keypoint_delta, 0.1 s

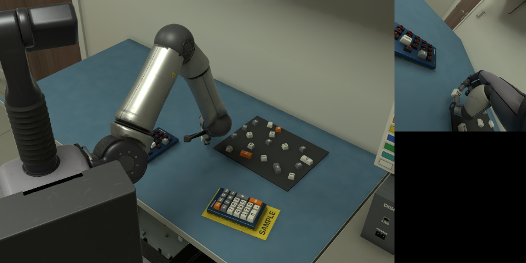R 30 936 1143, -3 98 20, -16 -20 97, 5, tips 14 26 90, 15 50 92, 6 37 57, -9 35 51. Base. Camera 1787, 1 62 78, 100 -1 0

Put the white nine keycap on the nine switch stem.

R457499510496501494489505482t500503499i501497498m500500500r500500500 B500500500
